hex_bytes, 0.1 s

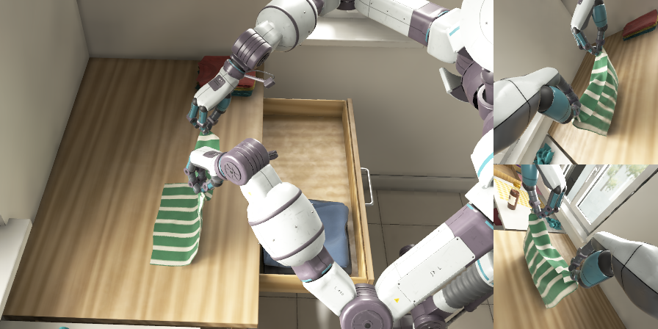R -103 1181 1227, -20 98 0, -80 -16 -58, 0, tips 24 55 151, 34 68 154, 6 65 152. L -100 1183 1002, -20 98 0, 66 13 -74, 0, tips 21 -56 150, 29 -68 154, 6 -64 152. Base. Camera 1618, 1 74 67, 100 -1 0

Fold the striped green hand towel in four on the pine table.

84C79183C829810800FFF80080080080080080080080080086785F83F7F580F7F7FFF800800800800800800800800800800800800
